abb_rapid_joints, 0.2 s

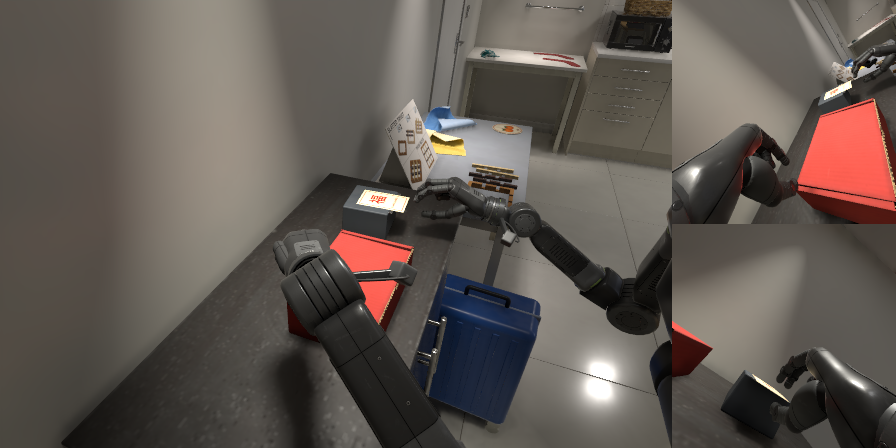R joints -2 12 12 122 35 -24 -17, 506 -288 83, 88 7 -47, 47 3 88, 27, tips 15 25 124, 24 68 125, 6 68 125, -10 41 66, -21 39 60. L joints 63 35 -38 82 87 -61 -26, 596 130 154, 24 -37 -90, -52 73 -44, 12, tips 15 -25 125, 15 -61 126, 7 -43 74, -10 -40 66, -21 -39 59. Torso joints 378. Base. Camera 367 601 587, 32 -78 -54, -92 -38 2
T_ROB_R: MoveAbsJ [-1.8,12.5,11.9,121.9,34.9,-23.8,-16.9], vmax, fine, tool0;
T_ROB_R: g_MoveTo 27.5;
T_ROB_R: Set_thumb [15.1,25.3,123.9];
T_ROB_R: Set_index [23.6,67.9,124.9];
T_ROB_R: Set_middle [5.8,67.7,124.8];
T_ROB_R: Set_ring [-9.7,40.5,65.8];
T_ROB_R: Set_little [-21.1,38.7,59.5];
T_ROB_L: MoveAbsJ [62.5,35.0,-37.9,82.5,86.5,-61.1,-25.6], vmax, fine, tool0;
T_ROB_L: g_MoveTo 11.8;
T_ROB_L: Set_thumb [15.2,-25.4,124.8];
T_ROB_L: Set_index [15.4,-61.1,125.9];
T_ROB_L: Set_middle [6.6,-43.4,74.1];
T_ROB_L: Set_ring [-9.7,-40.1,66.1];
T_ROB_L: Set_little [-21.1,-39.5,59.4];
Set_torso [378.4];
Set_base [0.0,0.0,0.0];

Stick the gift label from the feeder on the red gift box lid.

T_ROB_R: MoveAbsJ [-1.8,12.6,11.6,121.9,33.4,-23.5,-15.7], vmax, fine, tool0;
T_ROB_R: g_MoveTo 28.0;
T_ROB_R: Set_thumb [15.1,24.3,123.9];
T_ROB_R: Set_index [23.6,68.9,124.9];
T_ROB_R: Set_middle [5.8,68.7,124.8];
T_ROB_R: Set_ring [-9.7,40.5,65.4];
T_ROB_R: Set_little [-20.9,38.6,59.5];
T_ROB_L: MoveAbsJ [64.2,33.6,-35.6,74.8,93.5,-64.8,-37.4], vmax, fine, tool0;
T_ROB_L: g_MoveTo 3.5;
T_ROB_L: Set_thumb [15.2,-31.4,124.8];
T_ROB_L: Set_index [16.4,-54.1,125.9];
T_ROB_L: Set_middle [6.5,-43.2,73.6];
T_ROB_L: Set_ring [-9.8,-40.1,66.2];
T_ROB_L: Set_little [-20.8,-39.5,59.5];
Set_base [-0.1,0.1,0.0];
